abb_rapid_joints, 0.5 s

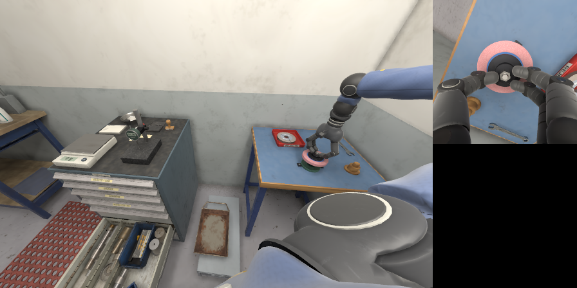R joints 42 118 -59 113 -70 14 100, 332 -822 103, 0 0 -100, 99 -11 0, 22, tips 0 -23 165, 15 23 166, -15 21 166. Torso joints 652. Base. Head -32 38. Camera 124 -54 630, 67 -41 -62, -52 -85 0
MoveAbsJ [41.9,117.8,-58.5,112.6,-70.2,13.6,99.6], vmax, fine, tool0;
g_MoveTo 22.4;
Set_thumb [0.0,-22.9,164.6];
Set_index [15.2,22.6,166.1];
Set_middle [-15.2,21.5,166.1];
Set_torso [652.2];
Set_base [0.0,0.0,0.0];
Set_head [-31.5,38.4];

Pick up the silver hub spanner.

MoveAbsJ [36.0,120.1,-54.5,111.1,-68.3,17.1,89.8], vmax, fine, tool0;
g_MoveTo 83.2;
Set_thumb [0.0,-53.2,176.0];
Set_index [15.2,51.9,178.2];
Set_middle [-15.2,53.2,177.7];
Set_torso [651.0];
Set_base [-0.1,0.1,0.0];
Set_head [-31.4,38.4];
